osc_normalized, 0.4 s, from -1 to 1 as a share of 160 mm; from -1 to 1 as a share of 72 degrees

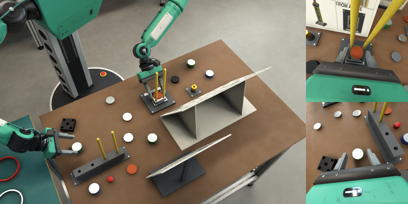R 500 -403 53, 35 62 -70, 87 -50 -1, 64. L 593 28 50, 66 -24 -71, -34 -94 0, 57. Camera 1061 -548 1080, -36 42 -83, 76 65 0

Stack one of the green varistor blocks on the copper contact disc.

[0.021, 0.030, -0.166, 0.000, 0.000, 0.000, -0.16, 0.000, -0.001, 0.000, 0.000, 0.000, 0.000, -0.03]
